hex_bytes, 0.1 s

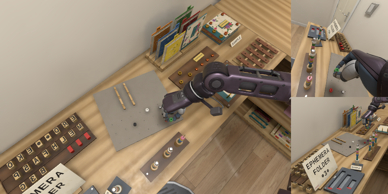R 99 576 200, 1 98 -20, -100 -1 -9, 2, tips 13 28 105, 14 49 106, 5 37 58, -8 34 51, -18 33 46. Camera 737, 3 90 43, 100 -3 0

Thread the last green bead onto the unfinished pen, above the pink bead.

8897AA8158078057B2FFF800800800800800800800800800800800800800800800
